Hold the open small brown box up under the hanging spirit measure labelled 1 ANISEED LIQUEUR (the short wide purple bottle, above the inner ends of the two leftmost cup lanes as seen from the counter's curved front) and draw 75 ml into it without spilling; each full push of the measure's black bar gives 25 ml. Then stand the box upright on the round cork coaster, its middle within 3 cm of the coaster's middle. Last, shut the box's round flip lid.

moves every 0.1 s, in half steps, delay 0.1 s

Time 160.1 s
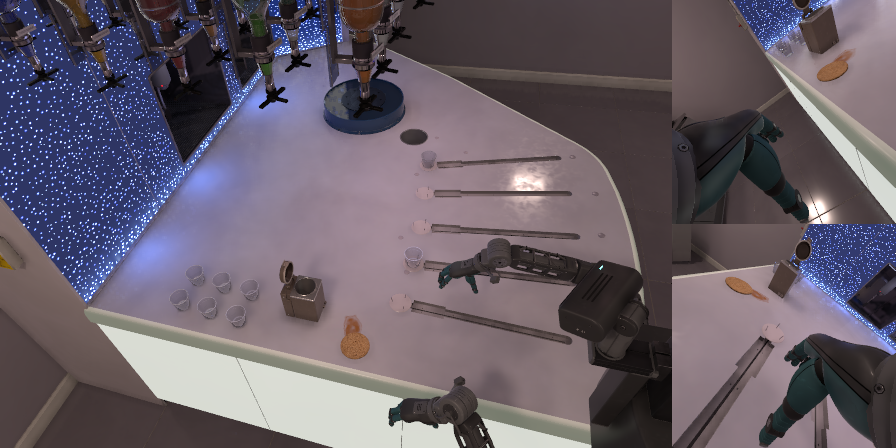C545 R577841498501600500404501529096t515488623i521606624m504606625r487607622e686810475 L525840386499600500596501471096t515512623i521394624m504394625r487393622e584838309

hold
R500498500 L500498500
R500492500e500492500 L500492500e500492500
R500482500e500482500 L500482500e500482500
R500472500e500472500 L500472500e500472500
R500466500e500464500 L500466500e500464500
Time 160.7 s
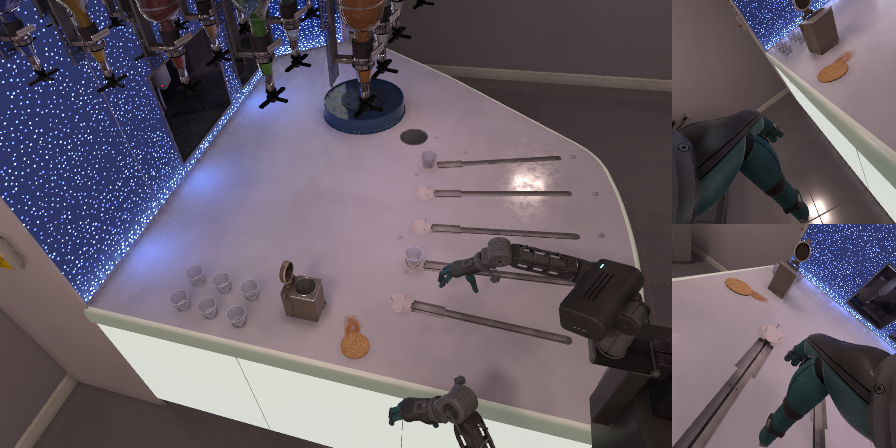C545 R577838498501600500404501529096t515488623i521606624m504606625r487607622e686807475 L525837386499600500596501471096t515512623i521394624m504394625r487393622e584835309

R500460500e500458500 L500458500e500458500
R500452500e499456501 L500452500e499456501
R500448500e499456501 L500448500e496456504
R500450500e499458501 L499452501e497456503
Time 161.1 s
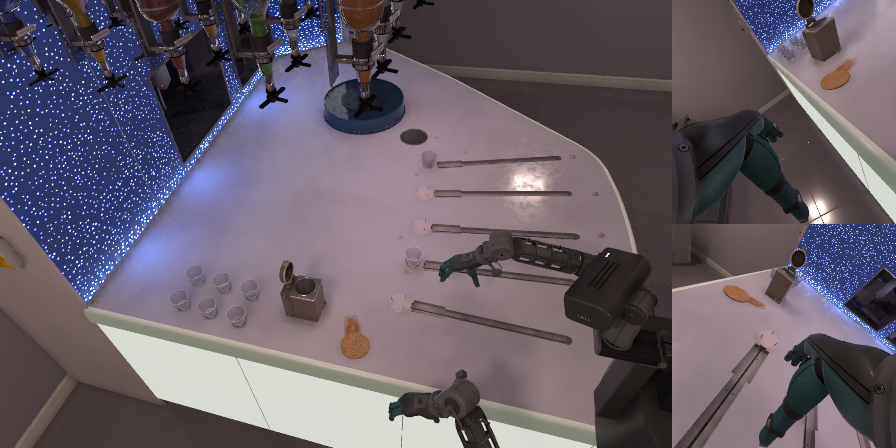C545 R577829498501600500404501529096t515488623i521606624m504606625r487607622e686798475 L525827386499600500596501471096t515512623i521394624m504394625r487393622e583826309

R500456500e500458500 L500458500e499458501
R500460500e500458500 L500460500e500460500
R500460500e500458500 L500458500e500460500
R500460500e500460500 L500460500e501458499
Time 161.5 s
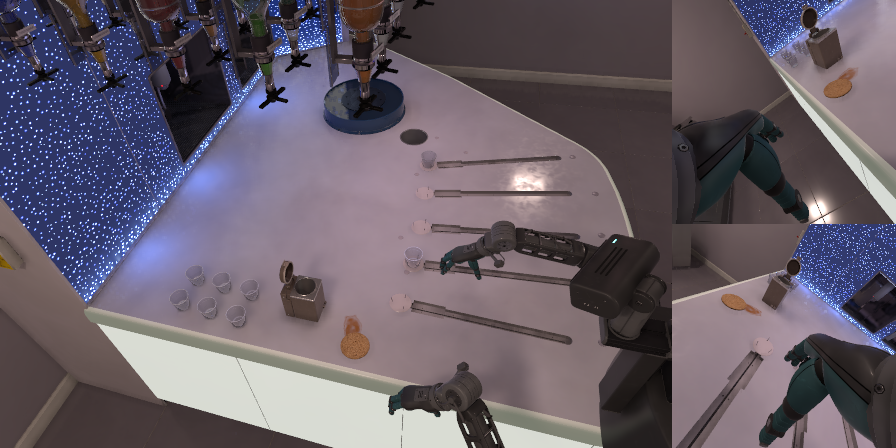C545 R577819498501600500404501529096t515488623i521606624m504606625r487607622e686789475 L525818386499600500596501471096t515512623i521394624m504394625r487393622e583817309

R500460500e500458500 L500460500e501458499
R500458500e500458500 L501458499e500458500
R500458500e500458500 L500458500e500458500
R500460500e500458500 L500460500e501458499
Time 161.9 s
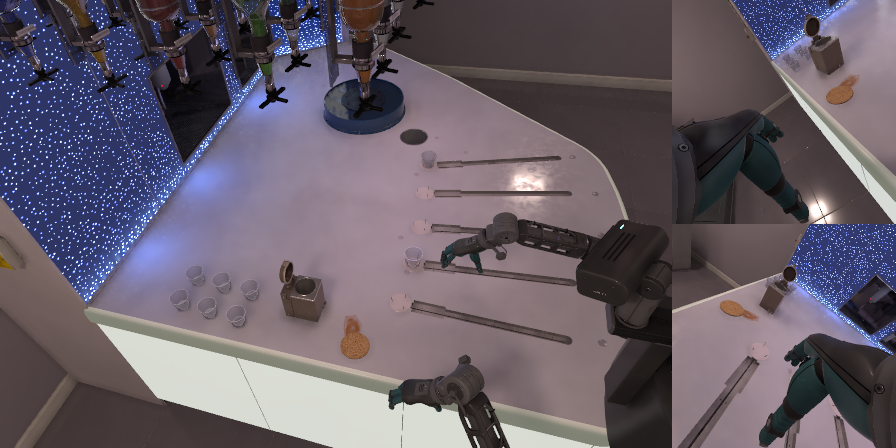C545 R577810498501600500404501529096t515488623i521606624m504606625r487607622e686780475 L525808386499600500596501471096t515512623i521394624m504394625r487393622e583808309

R500458500e500458500 L500458500e500458500
R500458500e500458500 L500460500e500458500
R500456500e500458500 L500458500e500458500
R500460500e500458500 L500460500e500458500
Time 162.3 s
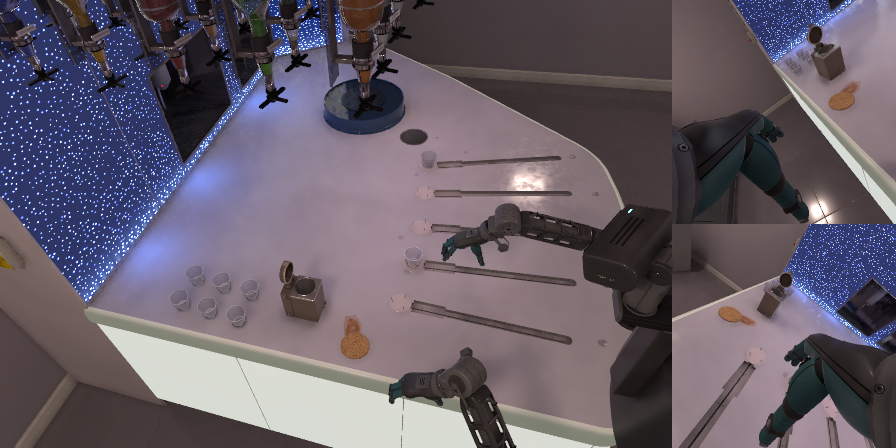C545 R577801498501600500404501529096t515488623i521606624m504606625r487607622e686770475 L525800386499600500596501471096t515512623i521394624m504394625r487393622e583799309

R500458500e500458500 L500458500e500458500
R500458500e500458500 L500456500e500458500
R500458500e500458500 L500458500e500458500
R500460500e500460500 L500460500e500458500
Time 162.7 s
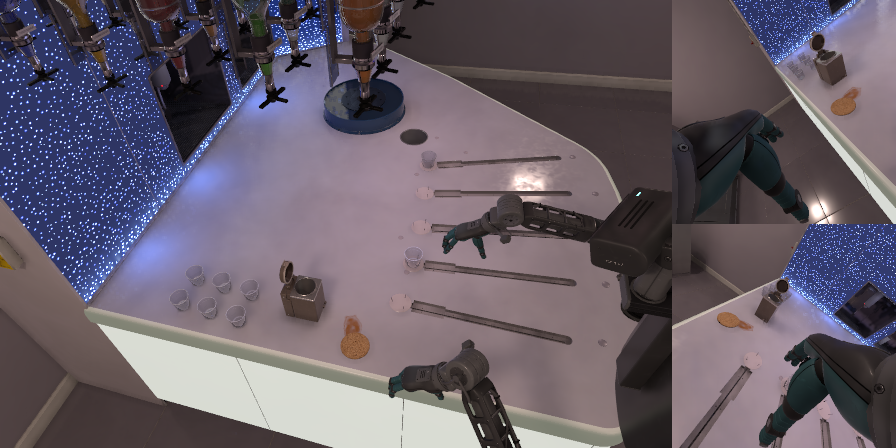C545 R577792498501600500404501529096t515488623i521606624m504606625r487607622e686761475 L525790386499600500596501471096t515512623i521394624m504394625r487393622e583790309

R500460500e500460500 L500462500e501460499
R500458500e500458500 L500458500e500458500
R500458500e500458500 L500458500e500458500
R500460500e500458500 L500458500e500458500
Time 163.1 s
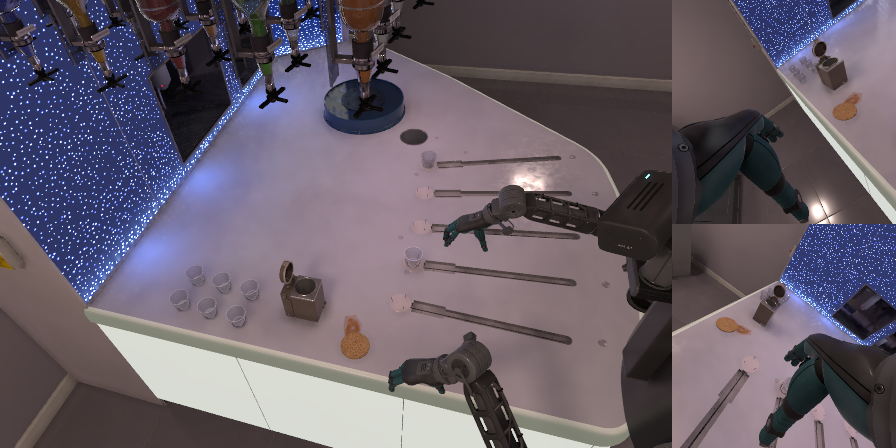C545 R577783498501600500404501529096t515488623i521606624m504606625r487607622e686752475 L525782386499600500596501471096t515512623i521394624m504394625r487393622e583781309

R500458500e500458500 L500458500e500458500
R500458500e500458500 L500458500e500458500
R500460500e500458500 L500460500e501458499
R500468500e501460499 L500468500e503460497
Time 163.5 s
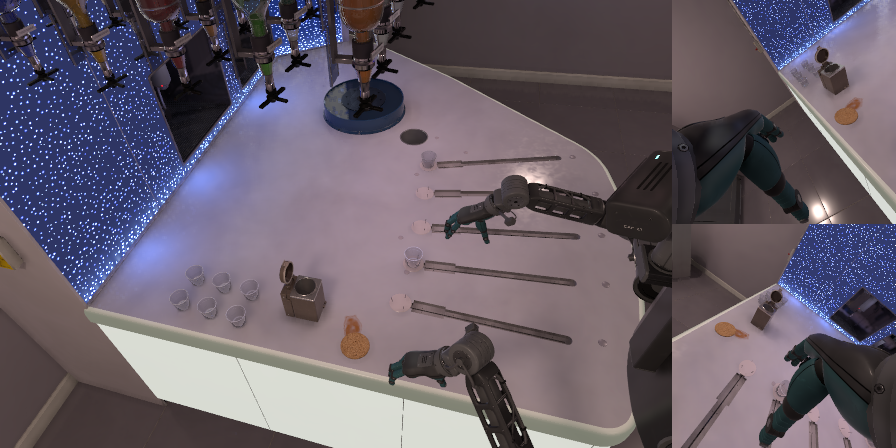C545 R577774498501600500404501529096t515488623i521606624m504606625r487607622e686743475 L525773386499600500596501471096t515512623i521394624m504394625r487393622e583772309

R500476500e500466497 L500476500e504466496
R500484500e501480499 L500484500e503478497
R500492500 L500490500
hold
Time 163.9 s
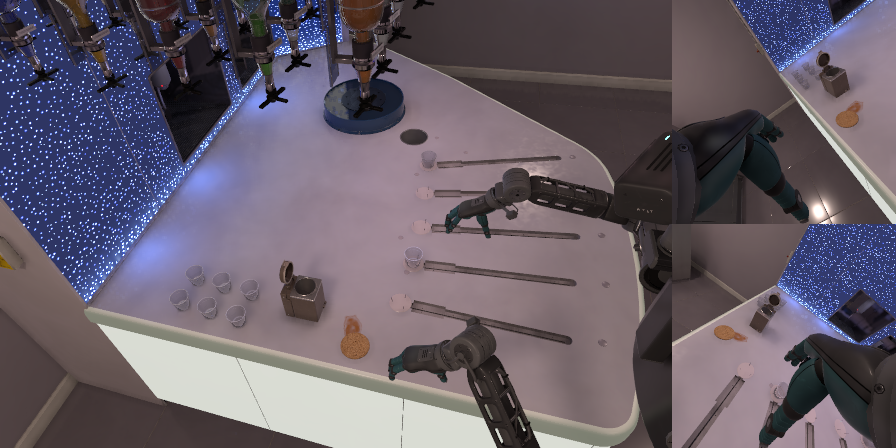C545 R577770498501600500404501529096t515488623i521606624m504606625r487607622e686739475 L525768386499600500596501471096t515512623i521394624m504394625r487393622e584767308

hold
hold
hold
R500498500
L500500500 B505500500
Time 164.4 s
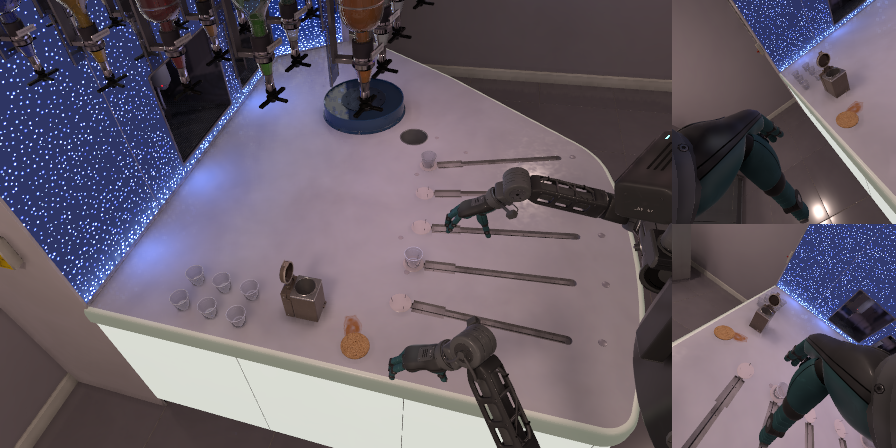C545 R577770498501600500404501529096t515488623i521606624m504606625r487607622e686739475 L525768386499600500596501471096t515512623i521394624m504394625r487393622e584767309

B514500500
B526500500
B537500500
B547500500
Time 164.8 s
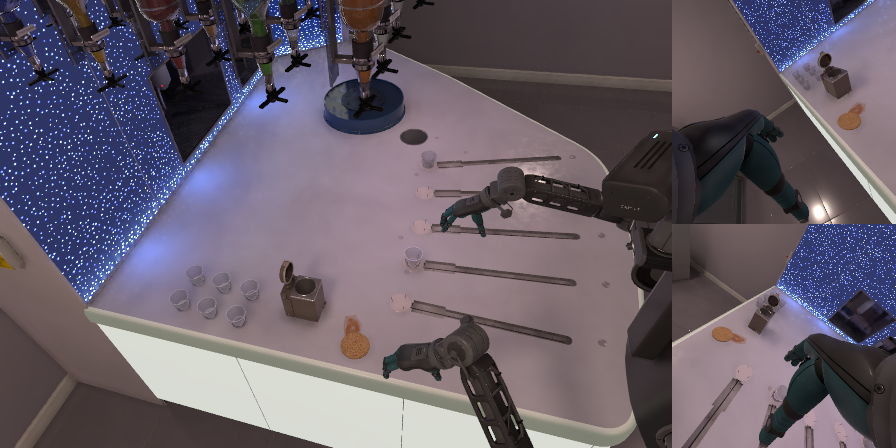C545 R568770501501600500404501529096t515488623i521606624m504606625r487607622e677739477 L516768389499600500596501471096t515512623i521394624m504394625r487393622e574767311

L497498500 B555500500
B562500500
B565500501
B566500501
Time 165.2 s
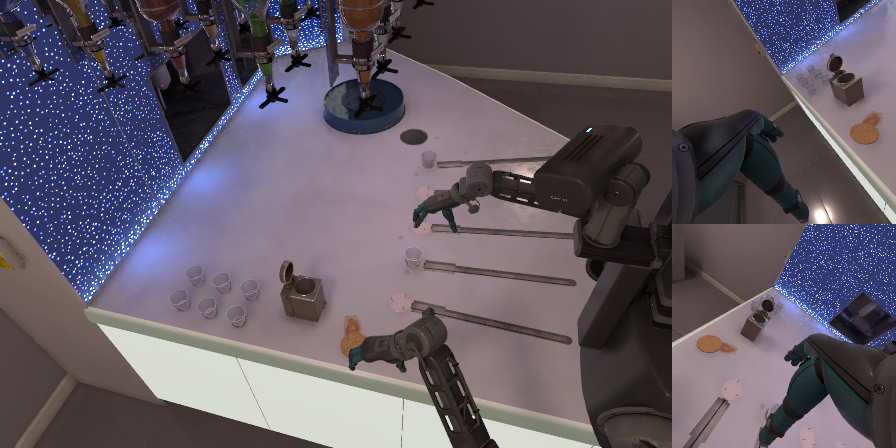C545 R546770507501600500404501529096t515488623i521606624m504606625r487607622e652739485 L494768395499600500596501472096t515512623i521394624m504394625r487393622e550767319

B565500500
B563500500
B557500500
B550500500
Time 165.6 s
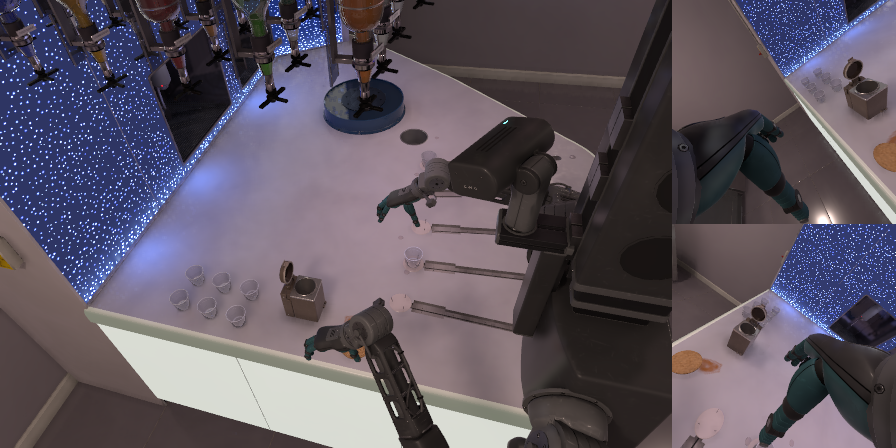C545 R519769515501600500404501529096t515488623i521606624m504606625r487607622e626739493 L468768403499600500596501472096t515512623i521394624m504394625r487393622e524767326

B541500500
B531500500
B519500500
B508500500
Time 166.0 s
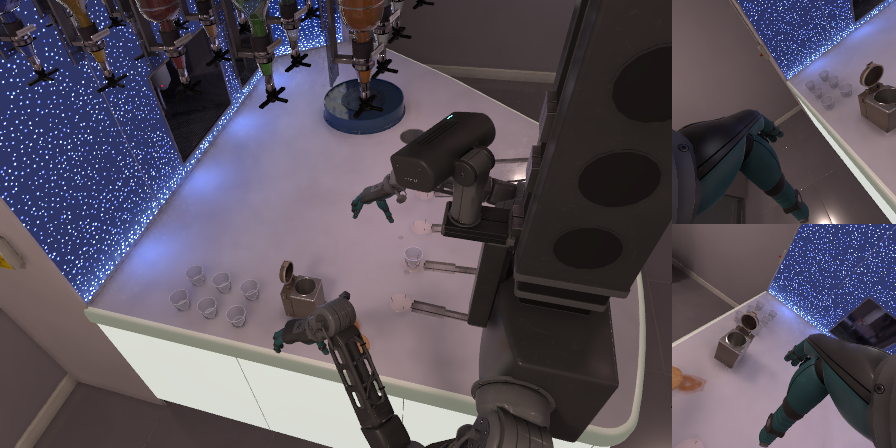C545 R503769520501600500404501529096t515488623i521606624m504606625r487607622e613739497 L452768408499600500596501472096t515512623i521394624m504394625r487393622e510767330

hold
hold
hold
hold
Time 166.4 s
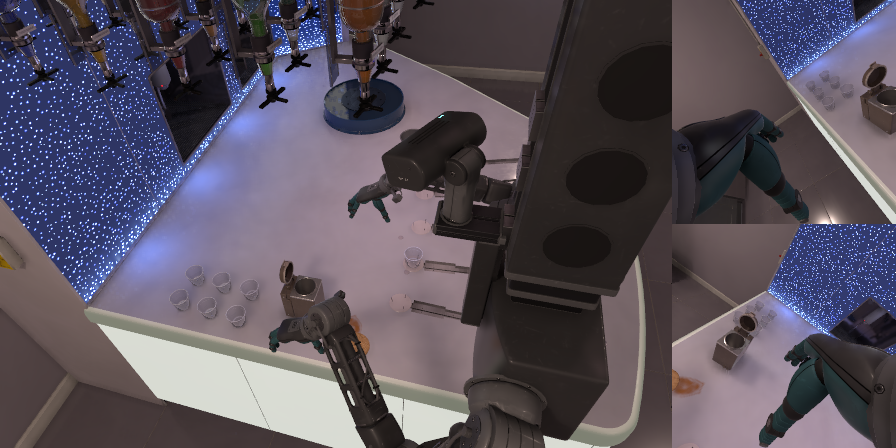C545 R503769520501600500404501529096t515488623i521606624m504606625r487607622e612739497 L451768408499600500596501472096t515512623i521394624m504394625r487393622e510767331

hold
Rt500499500i500502500
Rt500493497i500508496m500504498r500502499
Rt500485492i500515492m500513493r500509495
Rt501481488i500520487m500516489r500517489
Rt499483488i500519485m500515488r500518487
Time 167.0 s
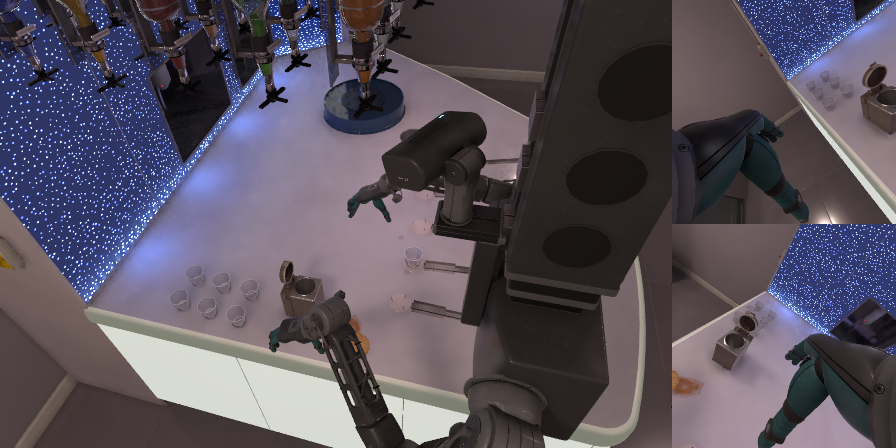C545 R503769520501600500404501529096t515478618i521614621m504614621r487612619e612739497 L451768408499600500596501472096t515512623i521394624m504394625r487393622e510767331

Rt499490491m500511491r500511491
Rt500495494m500508493r500508493
Rm500505496r500505496
hold
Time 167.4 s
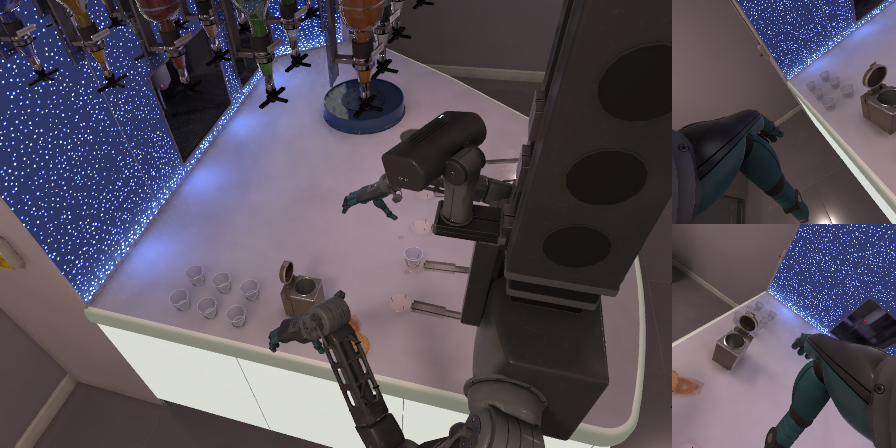C545 R503769520501600500404501529096t515464607i521629608m504629609r487628606e612739497 L451768408499600500596501472096t515512623i521394624m504394625r487393622e510767331

R499502499500502500500
R494506497499506501500
R489512492497512506500
R480520486496518510500
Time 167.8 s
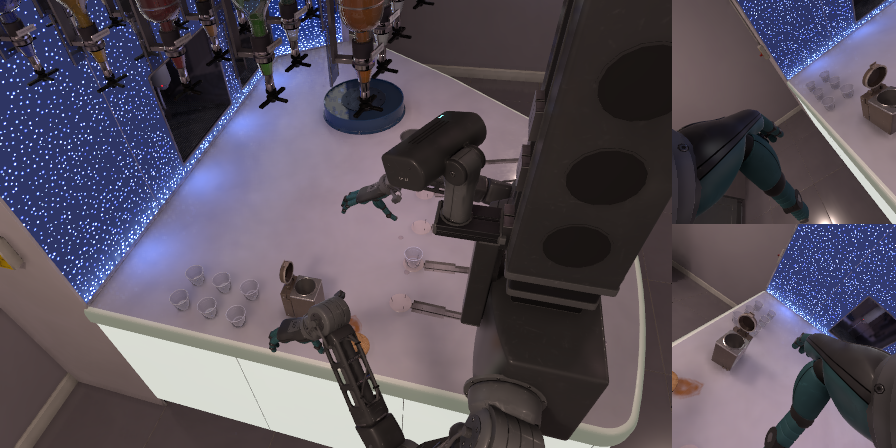C545 R502770520500600499405500532096t516464606i521629607m504630608r487631605e612740496 L451768408499600500596501472096t515512623i521394624m504394625r487393622e510767331

R474528484493524513500
R470534482492530514500
R469536481493532516500
R467536477493532516500
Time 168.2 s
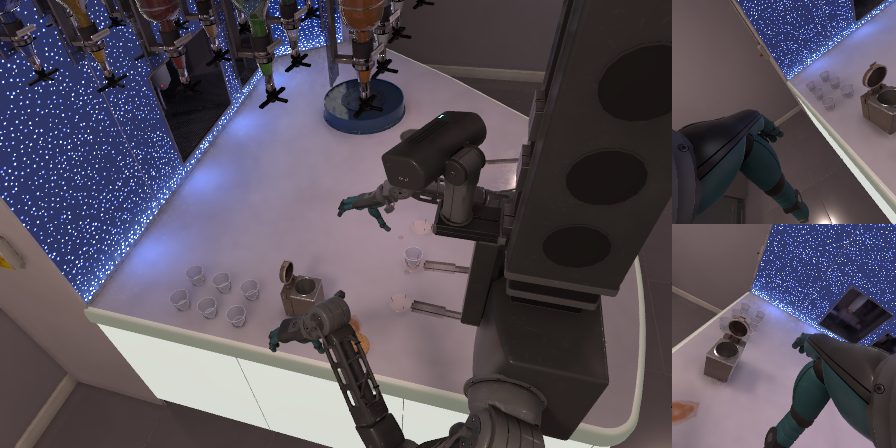C545 R496777516490599495414494550096t516464606i521629607m504630608r487631605e609748490 L451768408499600500596501472096t515512623i521394624m504394625r487393622e510767331

R468536478493532516500
R468536478493532516500
R467536479493532516500
R466536478493532516500
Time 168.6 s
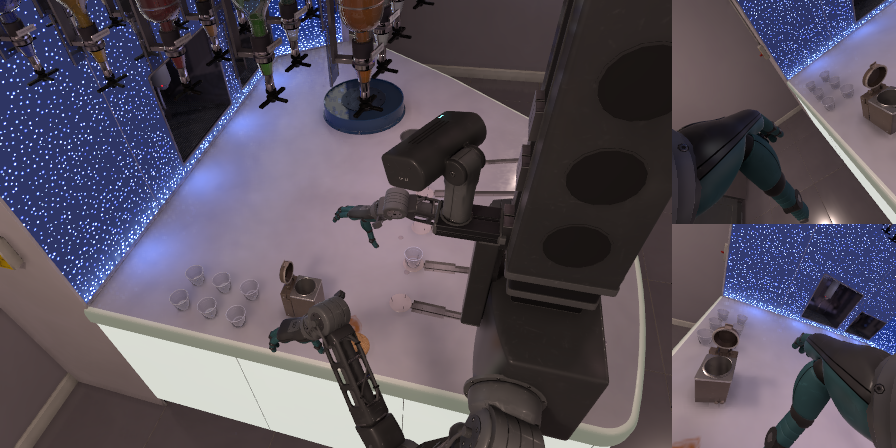C545 R488784512477597494429487570096t516464606i521629607m504630608r487631605e604760479 L451768408499600500596501472096t515512623i521394624m504394625r487393622e510767331

R468536478492532514500
R468536478492532514500
R467536477493532516500
R467536477493532516500e463534431
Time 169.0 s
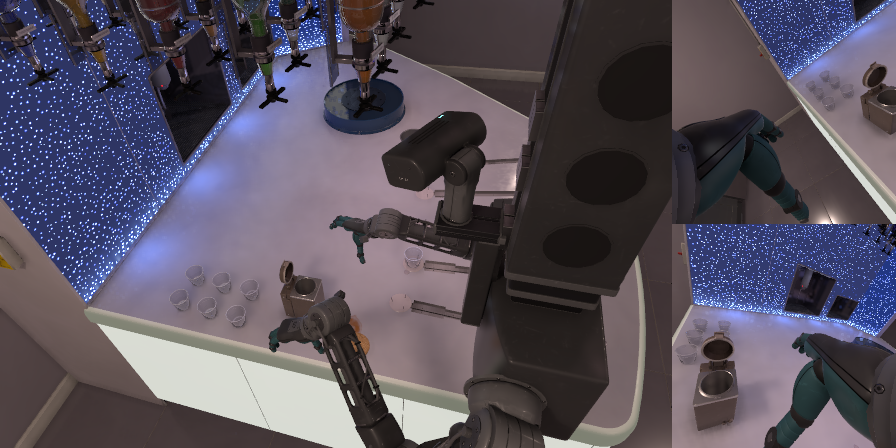C545 R481792507465594496450485585096t516464606i521629607m504630608r487631605e596769464 L451768408499600500596501472096t515512623i521394624m504394625r487393622e510767331

R467536477493532516500
R467536477493532516500e462522436
R466536475493532516500e464514451
R468538478493532513500e465510464
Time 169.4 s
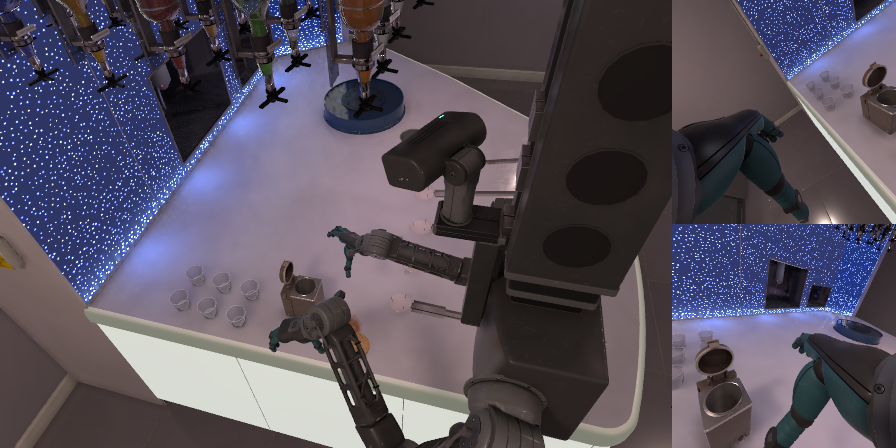C545 R473799502454589501473485595096t516464606i521629607m504630608r487631605e588774452 L451768408499600500596501472096t515512623i521394624m504394625r487393622e510767331

R467536479492532514500e464508471
R467538477493532516500e463504475
R466536475493532516500e460502478
R466536475492532514500e457502484
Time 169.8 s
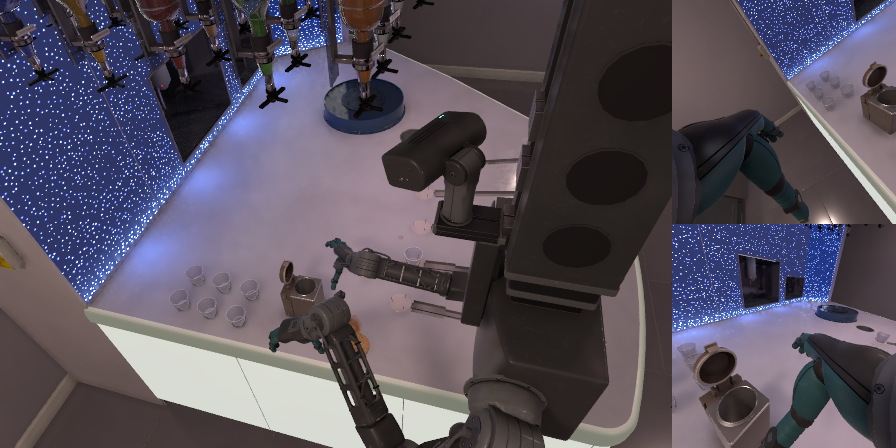C545 R466807498445583508498489599096t516464606i521629607m504630608r487631605e580775446 L451768408499600500596501472096t515512623i521394624m504394625r487393622e510767331

R467534477492530514500e457500489
R471532481493528513500e460498495
R477526483495522511500e466496501
R486516489496516507500e477496506
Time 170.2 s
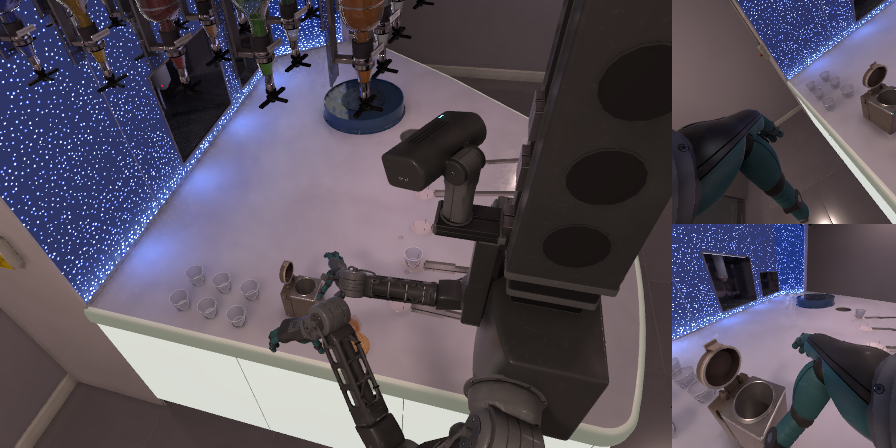C545 R459814493440578517521495598096t516464606i521629607m504630608r487631605e571775445 L451768408499600500596501472096t515512623i521394624m504394625r487393622e510767331

R493508496499508504500e489498506
Re494500503
hold
hold
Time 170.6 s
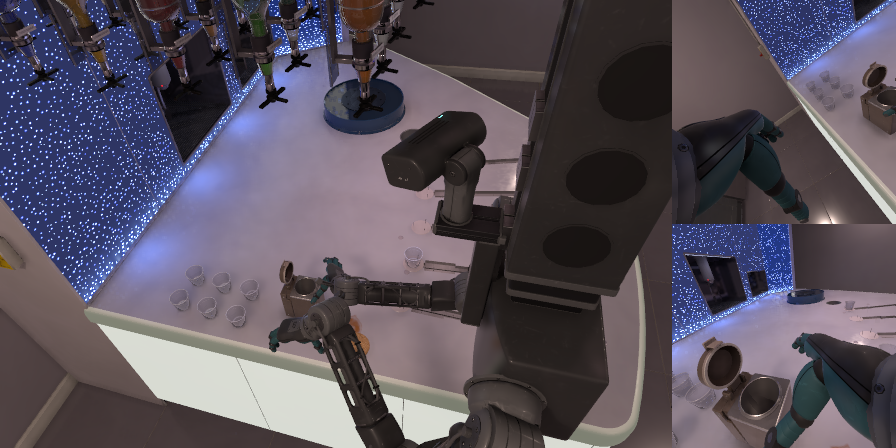C545 R457815492438576519526497596096t516464606i521629607m504630608r487631605e570775445 L451768408499600500596501472096t515512623i521394624m504394625r487393622e510767331

hold
hold
hold
R503502500
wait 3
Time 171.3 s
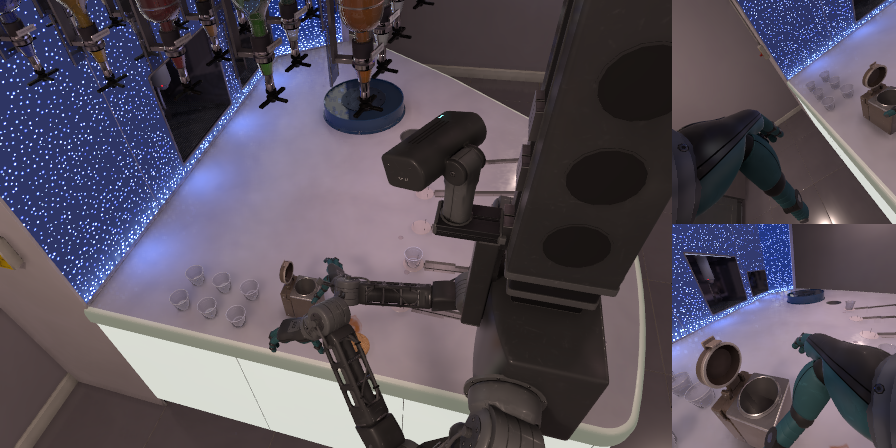C545 R458816492438576519526497597096t516464606i521629607m504630608r487631605e570775445 L451768408499600500596501472096t515512623i521394624m504394625r487393622e510767331

R493506502t500504504i500495504m500495504r500495505e492498509
R485514505t500505505m500495505e483496520
R470526508i500495504r500494505e470490537
R459536511t500503503i500496504m500496504r500493505e454484548
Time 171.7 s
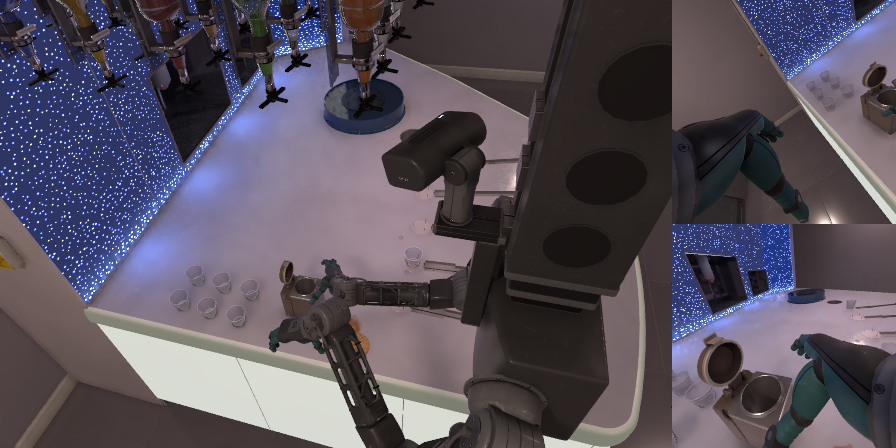C545 R454819493438576519526497597096t515468610i521625611m504626612r487626610e567774450 L451768408499600500596501472096t515512623i521394624m504394625r487393622e510767331

R452544515t500502502i500496503m500495504r500494504e443476548
R451548517499498499500t500503502i500495504m500495504r500494504e437472542
R456542516t500503502i500495504m500494504r500495504e441474529
R465532513t500503502i500496503m500495504r500495503e449480512
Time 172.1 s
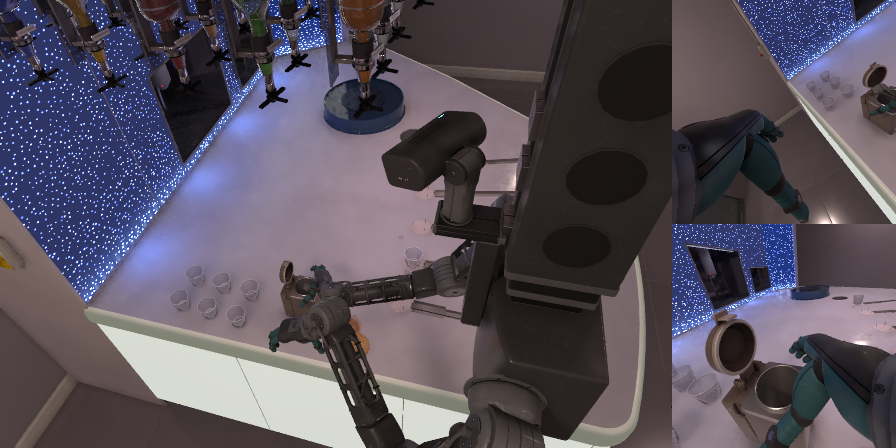C545 R444829497439577519525496597096t516471613i521619616m504620617r487618615e554768458 L451768408499600500596501472096t515512623i521394624m504394625r487393622e510767330

R475522506t500503502i500494504m500495504r500495503
R483516503t500504502i500494503m500495503r500495503
R490508502t500504502i500495503m500494503r500496503
Rt500505503i500495503m500494503r500496503
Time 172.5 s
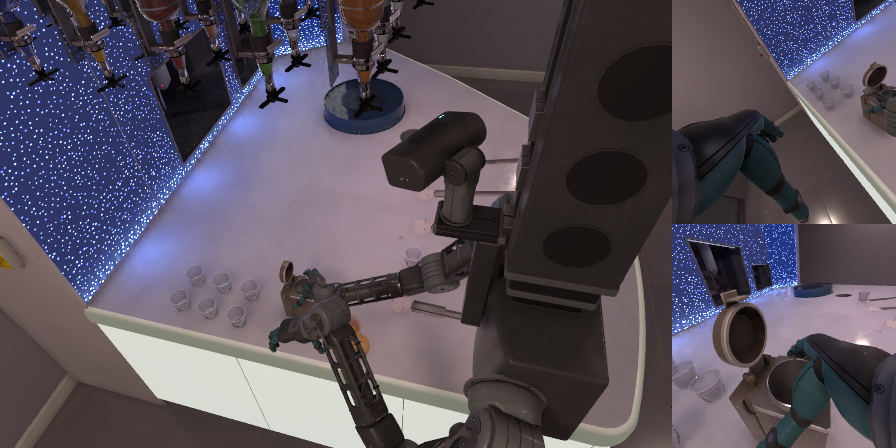C545 R440832498439577519525497597096t516476616i521612620m504613622r488612619e548766458 L451768408499600500596501472096t515512623i521394624m504394625r487393622e510767331

Rt500504503m500495503r500501500
Rt500504503i500496503m500495503r500501499
Rt500504502i500495503m500495502
Rt500506503i500494502m500494500
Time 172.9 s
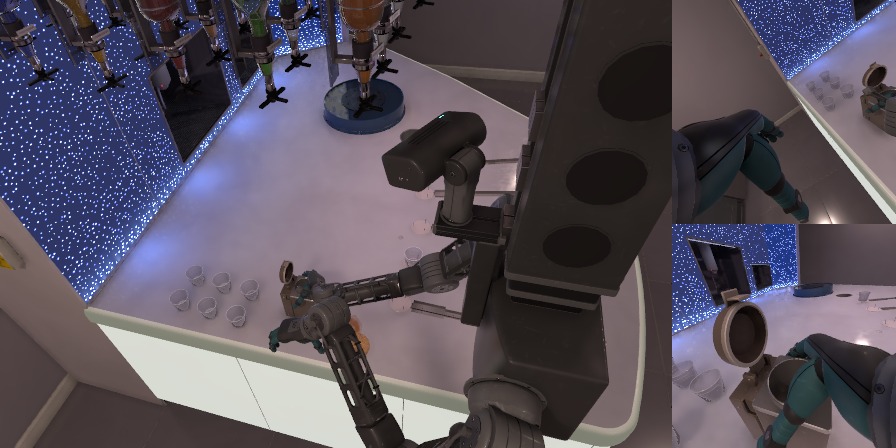C545 R440832498439577519525497597096t515481620i521609623m504606625r488613618e548766458 L451768408499600500596501472096t515512623i521394624m504394625r487393622e510767331

Rt500506503i500498501m500495500
Rm500495500
Rt500500499m500494500
Rt500499499
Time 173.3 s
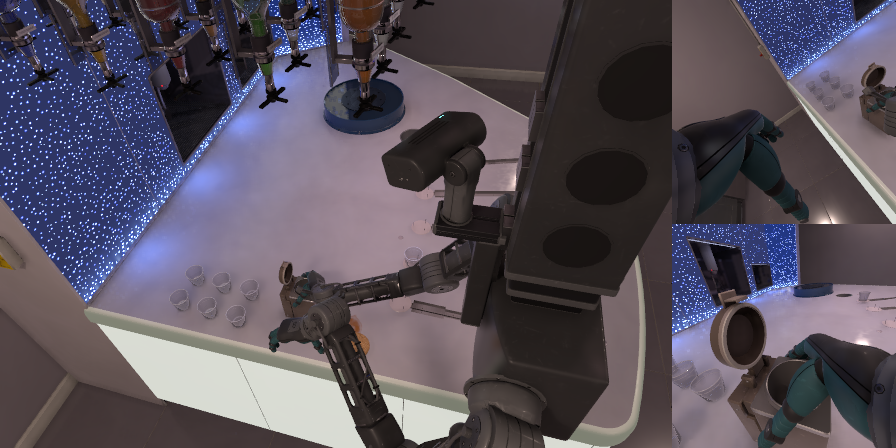C545 R440832498439577518525497597096t515485622i521608624m504599625r488613618e548766458 L451768408499600500596501472096t515512623i521394624m504394625r487393622e510767331

Rm500495500
Rm500495500
Rt500506502i500495502m500498501r500499500
Rt500523504i500486504m500493500r500497501
Rt501538504i499477505m500488500r500495502
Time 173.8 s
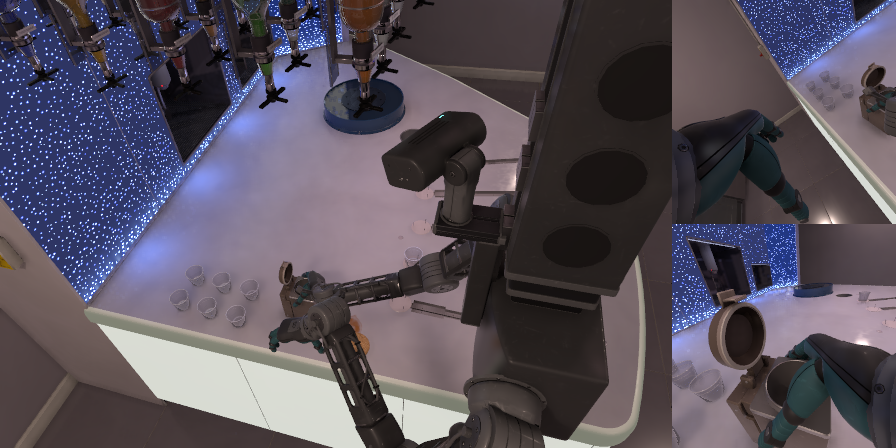C545 R440832498439577519525497597096t515489622i521604625m504596625r488612619e548766458 L451768408499600500596501472096t515512623i521394624m504394625r487393622e510767331

Rt501540502i499475504m500485499r500495502
Rt501538502i499471503m500475497r500496501
Rt501543502i499467501m500474497r500496501
Rt501544501i499470500r500490502
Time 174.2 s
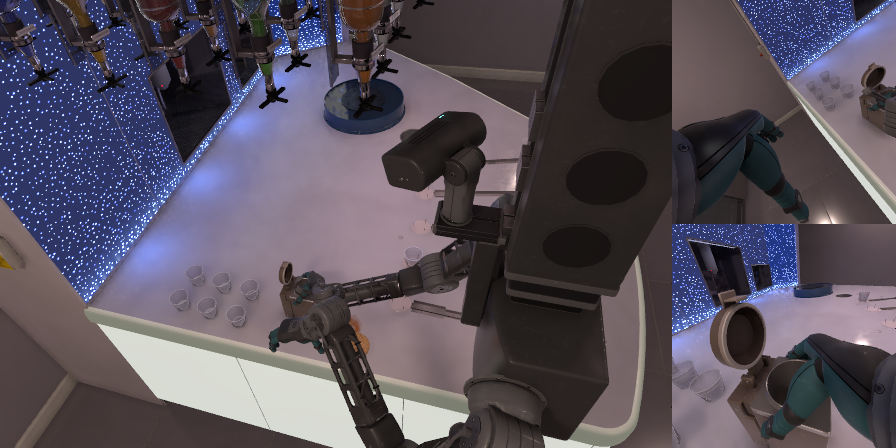C545 R440832498439577519525496597089t515492623i521598626m504596626r488606621e548766458 L451768408499600500596501472096t515512623i521394624m504394625r487393622e510767331

Rt501546501i499473500
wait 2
R499498501
hold
R499496501t501547501m501473496r500497500
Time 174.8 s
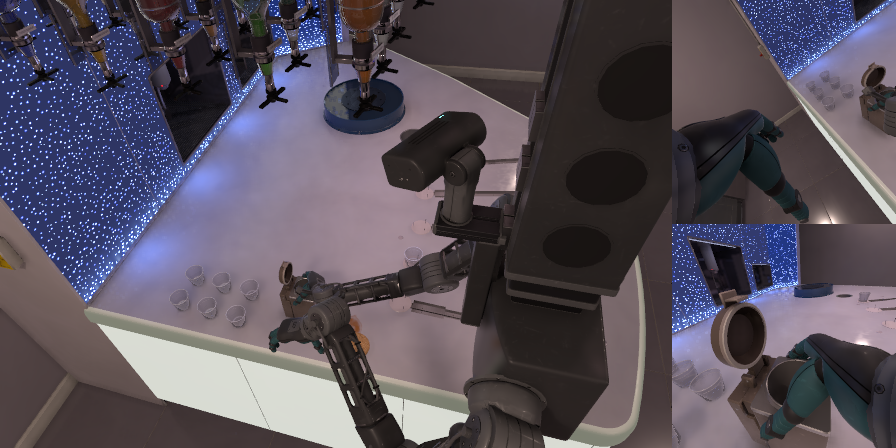C545 R440832498439577519525496597089t516493624i521597625m503596626r488599622e548766458 L451768408499600500596501472096t515512623i521394624m504394625r487393622e510767331

R500494500
R500492500
R499488501
R499482501t500547501r500497500
R499466501
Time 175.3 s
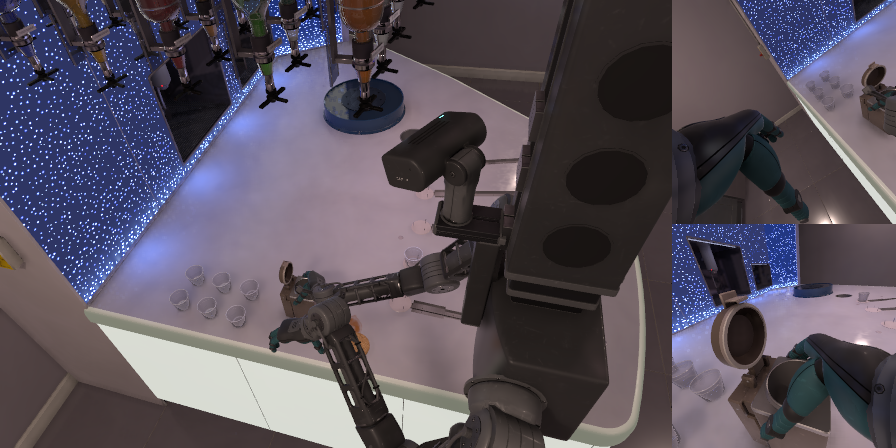C545 R440831498439577518525497597090t515492624i520598625m503596626r488598621e549766458 L451768408499600500596501472096t515512623i521394624m504394625r487393622e510767331

R500444500500500500500
R499418501497502497500
R501400504494502494500
R513392510494498494500e527500529
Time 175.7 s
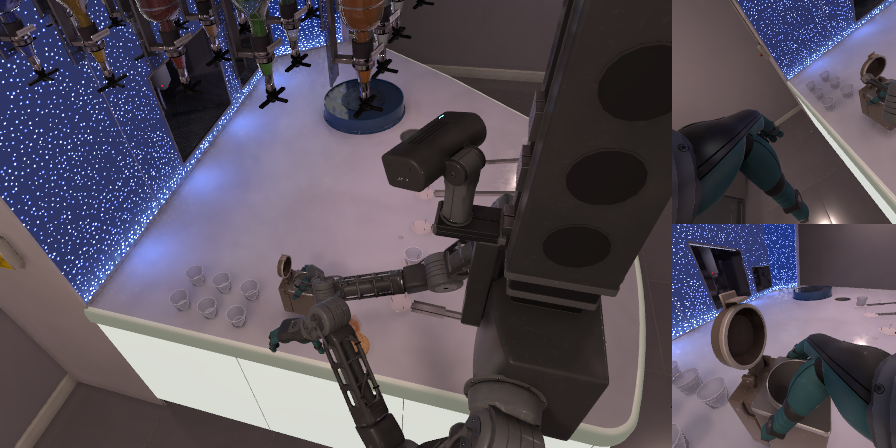C545 R440818498440578518526498597090t514492624i520598625m503596626r488597621e552767460 L451768408500600500596501472096t515512623i521394624m504394625r487393622e510767331

R531392516496492496500e543500542
R549398525499484499500e562500548
R556404529500478500500t501546501r499496501e573496554
R561408531500478500500e576490557
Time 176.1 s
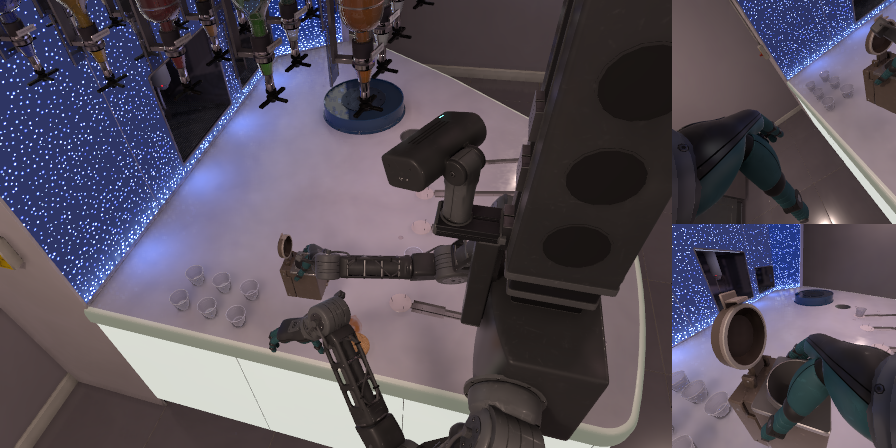C545 R448796501441580511518500598090t514492624i520598625m503596625r488597621e564767470 L451768408500600500596501472096t515512623i521394624m504394625r487393622e510767331

R561406531501478501500e573482557
R561406531501476501500e570476557
R561406531500476500500e568468557
R561406531500476500500e566462555
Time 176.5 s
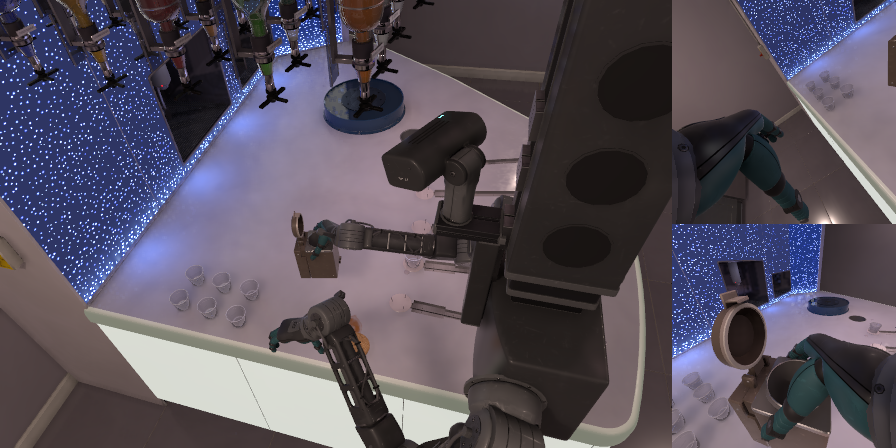C545 R461777507440580501501500600090t514492624i520598625m503596626r487597621e580762482 L451768408500600500596501472096t515512623i521394624m504394625r487393622e510767331

R561404531500478500500e565458551
R561406531500478500500e560458547
R560406530500478500500e557456541
R560406530500476500500
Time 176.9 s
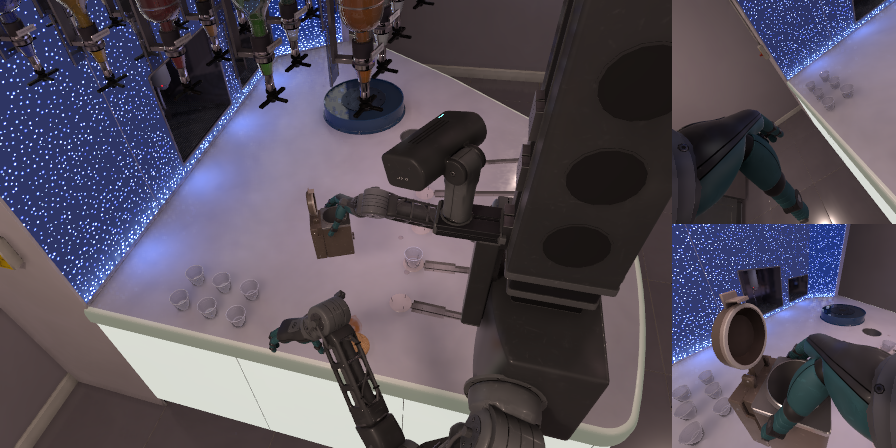C545 R474757513441580490484500599090t514492624i520598625m503596626r487597621e593753491 L451768408500600500596501472096t515512623i521394624m504394625r487393622e510767331

R561404531501476501500
R561406531501478501500
R561406531500478500500
R560406530500478500500
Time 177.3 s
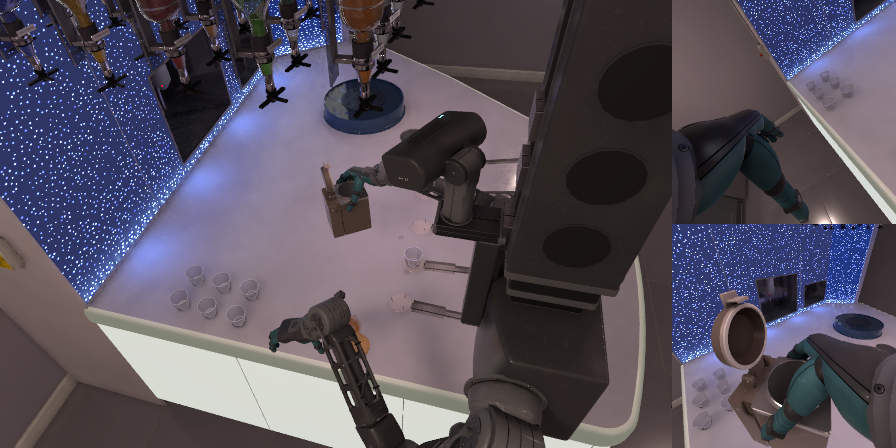C545 R488738518443580481467500595090t514492624i520598625m503596626r487597621e601746495 L451768408500600500596501472096t515512623i521394624m504394625r487393622e510767330

R560406533500478500500
R560408533500478500500t501544501
R560406533499478501500
R561406531500478500500
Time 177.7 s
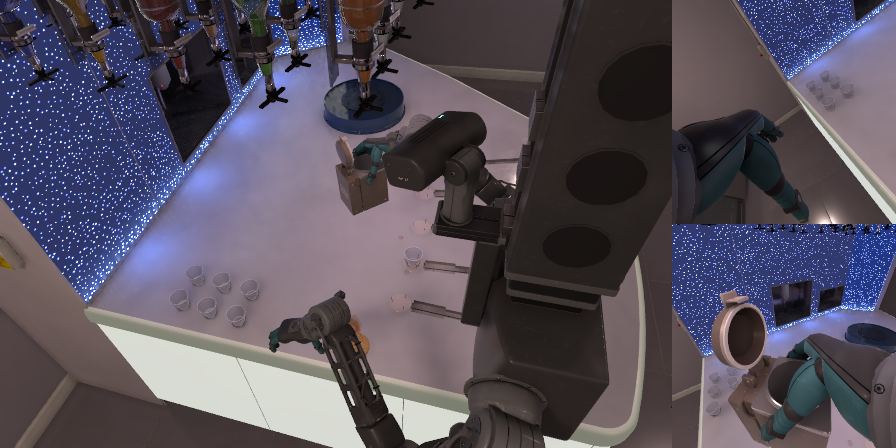C545 R501718524447580471452500588090t514492624i520598625m503596626r487597622e602742499 L451768408499600500596501472096t515512623i521394624m504394625r487393622e510767330

R561406531500478500500
R557406530500478500500
R553406529500480500500e495442537
R543404522500482500500e498430537
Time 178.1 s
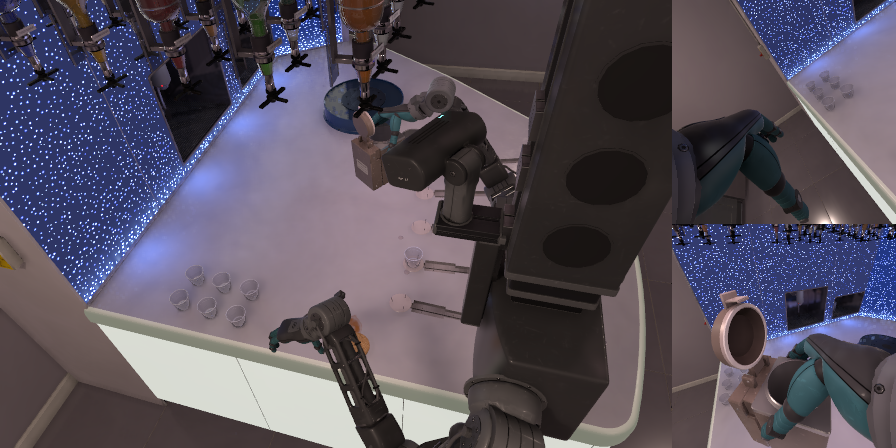C545 R514699530453580463438500578089t514493624i520598625m503596626r487597622e600732506 L451768408499600500596501472096t515512623i521394624m504394625r487393622e510767331

R530402515500484500500
R514402508500486500500
R506406506500490500500
R500414503500492500500
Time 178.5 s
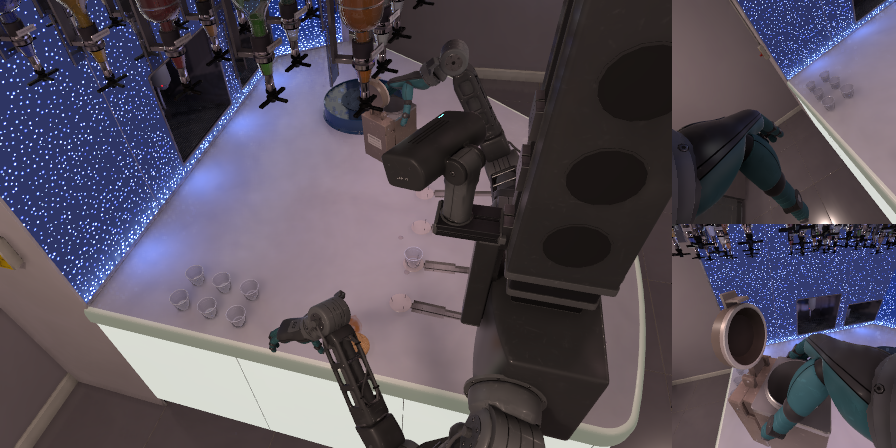C545 R519678532458580457429500570089t514493624i520598625m503596626r487597622e599714513 L451768408499600500596501472096t515512623i521394624m504394625r487393622e510767330

R499424501
R500438500499498501500
R501448501
R500458503
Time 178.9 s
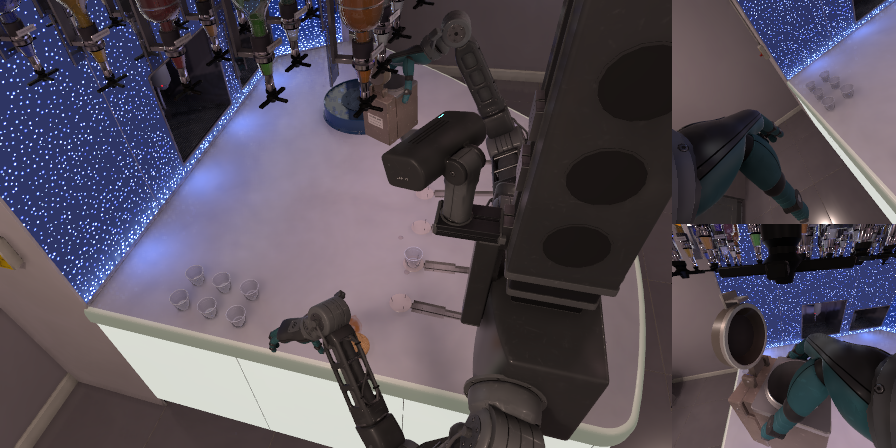C545 R519664532459580456427500568089t514493624i520598625m503596626r487597622e599701515 L451768408499600500596501472096t515512623i521394624m504394625r487393622e510767330

R500468500
R500482500t500542502i500473501m502472497
hold
hold
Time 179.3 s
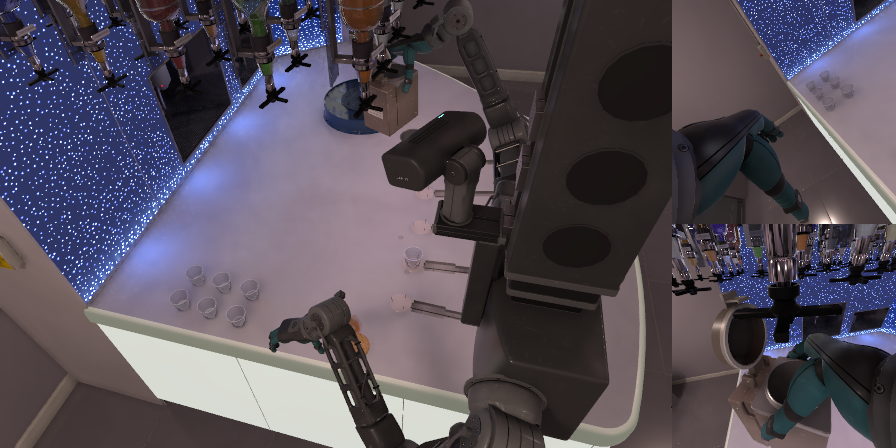C545 R519658532459580456427500568090t514492624i520598625m504596626r487597622e599697515 L451768408499600500596501472096t515512623i521394624m504394625r487393622e510767330

R503488500
R506478500500498500500
R506470500
R504468501500498500500
